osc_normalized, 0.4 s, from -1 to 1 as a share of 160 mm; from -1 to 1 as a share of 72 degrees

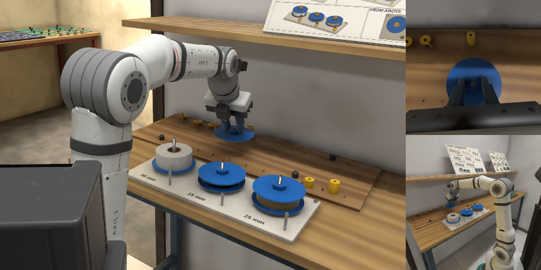R 525 -299 77, 42 -28 -87, -55 -84 0, 29. Base. Camera -397 -123 438, 92 -9 -38, -9 -100 3

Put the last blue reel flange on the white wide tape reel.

[-0.227, 0.452, 0.176, 0.000, -0.002, -0.049, 0.67, 0.000, 0.000, 0.000]
